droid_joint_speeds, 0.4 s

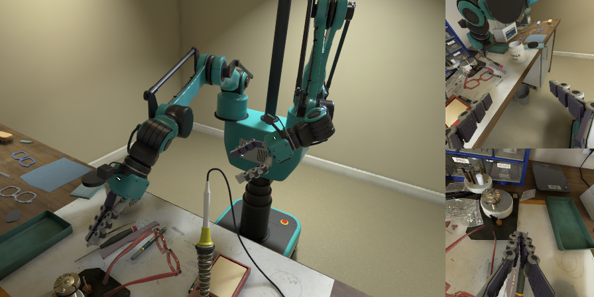R joints -15 70 101 -23 53 35, 929 -20 74, 65 -15 -74, -22 -98 0, 2. L joints 18 26 145 59 75 99, 584 136 133, 51 -70 -50, -81 -58 0, 116. Torso joints 164. Camera 1184 438 547, -77 -44 -47, -51 86 4

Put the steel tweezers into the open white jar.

[-0.01, -0.65, 0.59, -0.68, -0.42, 0.49, 1.00, 0.00, 0.00, 0.00, 0.00, 0.00, 0.00, 0.00, 0.000]
